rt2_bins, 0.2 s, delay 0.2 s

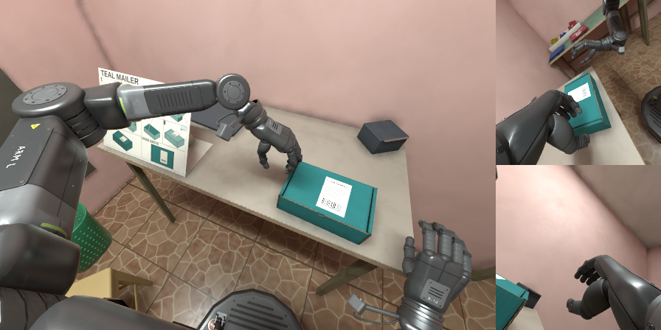R 345 -301 930, 94 -24 -25, 24 -6 97, 41, tips 15 19 124, 21 75 125, 4 75 125, -13 76 122, -28 77 109. L 435 29 969, 0 -7 -100, 4 100 -7, 42, tips 14 -19 125, 21 -75 125, 4 -75 125, -13 -76 122, -27 -78 109. Base. Head 14 46. Camera 97 19 1359, 63 17 -76, 24 -97 -1

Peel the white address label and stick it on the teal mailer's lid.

1 128 128 128 128 128 128 144 128 128 128 128 128 128 128 128 128 128 128 128 128 128 128 128 128 128 128 128 128 144 128 128 128 128 128 128 128 128 128 128 128 128 128 128 128 128 128 128 128 128
